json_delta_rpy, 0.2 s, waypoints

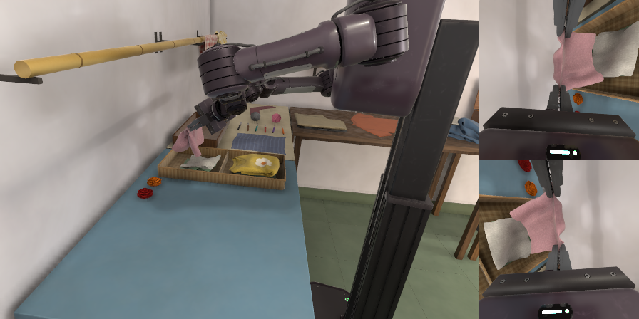R 599 -168 202, 79 24 -57, 58 1 81, 2. L 594 -56 203, 81 -16 -57, -58 -2 -82, 2. Base. Camera 135 897 547, 25 -88 -40, -95 -30 6

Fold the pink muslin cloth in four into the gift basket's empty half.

{"right": {"position": {"x": 20.4, "y": -9.1, "z": -2.7}, "rotation": {"roll": 0.3, "pitch": -3.9, "yaw": 2.0}, "grip": 0.00}, "left": {"position": {"x": 16.2, "y": -8.4, "z": -2.6}, "rotation": {"roll": 0.3, "pitch": -3.9, "yaw": 1.5}, "grip": 0.01}, "base": {"forward": -0.1, "left": 0.0, "turn_left": 0.0}}
